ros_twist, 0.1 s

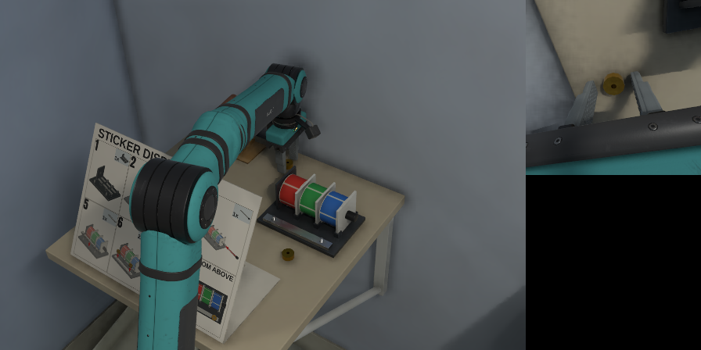R 824 34 838, 0 0 -100, -99 17 0, 46. Base. Camera -402 -466 1946, 69 32 -65, 38 -92 -5

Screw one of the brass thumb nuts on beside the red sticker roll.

twist: {linear: {x: 0.000, y: 0.000, z: 0.000}, angular: {x: 0.00, y: 0.00, z: 0.00}}
gripper: {position: 0.009}
cmd_vel: {linear: {x: 0.000, y: 0.000}, angular: {z: 0.00}}
